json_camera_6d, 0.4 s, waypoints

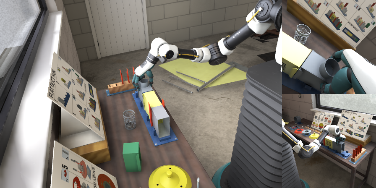R 18 -40 1175, 11 84 53, -96 22 -16, 48, tips 15 15 124, 24 78 125, 6 78 125, -10 43 56, -22 42 51. Base. Camera 1521, -10 -82 -56
{"arm": {"position": [0.018, -0.040, 1.175], "rotation": [0.252, 0.497, -0.830, -0.962, 0.224, -0.158], "gripper": 0.048, "thumb": [0.015, 0.015, 0.124], "index": [0.024, 0.078, 0.125], "middle": [0.006, 0.078, 0.125], "ring": [-0.010, 0.043, 0.056], "little": [-0.022, 0.042, 0.051]}, "base": [0.000, 0.000, 0.000]}

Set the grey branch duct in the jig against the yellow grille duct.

{"arm": {"position": [0.019, -0.036, 1.175], "rotation": [0.253, 0.497, -0.830, -0.962, 0.224, -0.159], "gripper": 0.035, "thumb": [0.015, 0.017, 0.124], "index": [0.024, 0.078, 0.125], "middle": [0.006, 0.078, 0.125], "ring": [-0.010, 0.043, 0.056], "little": [-0.022, 0.042, 0.051]}, "base": [0.000, 0.000, 0.000]}
